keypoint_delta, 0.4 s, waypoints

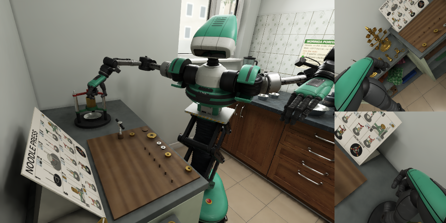R -380 330 906, -1 100 0, -67 0 -74, 21, tips 17 22 107, 17 72 108, 6 44 74, -10 40 66, -21 39 60. L 447 218 519, 0 100 -1, 90 1 43, 96, tips 15 12 123, 21 -106 124, 4 -106 125, -13 -107 122, -28 -104 102. Base. Camera 539, 2 39 92, 100 -5 0

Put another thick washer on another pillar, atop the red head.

R579538471486500513516500486t500500500i500501500m500500500r499500499l500500499 L500500500 B500500500
